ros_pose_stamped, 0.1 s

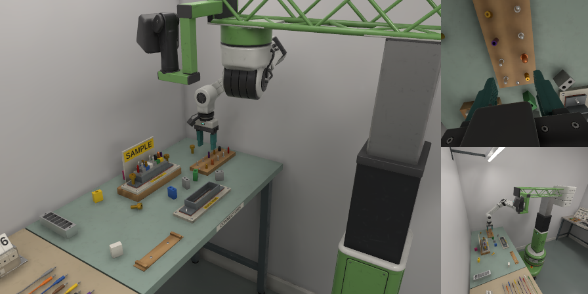R 681 -314 912, 0 0 -100, -100 2 0, 57. Base. Camera -170 939 1614, 48 -77 -43, -85 -53 -1
pose: {position: {x: 0.6813, y: -0.3137, z: 0.9116}, orientation: {x: 0.702, y: -0.712, z: -0.001, w: 0.001}}
gripper: {position: 0.0574}
base: {forward: 0.0000, left: 0.0000, turn_left: 0.000}

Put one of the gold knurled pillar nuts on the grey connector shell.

pose: {position: {x: 0.7037, y: -0.3261, z: 0.9055}, orientation: {x: 0.744, y: -0.668, z: -0.001, w: 0.001}}
gripper: {position: 0.0314}
base: {forward: 0.0001, left: 0.0000, turn_left: 0.000}
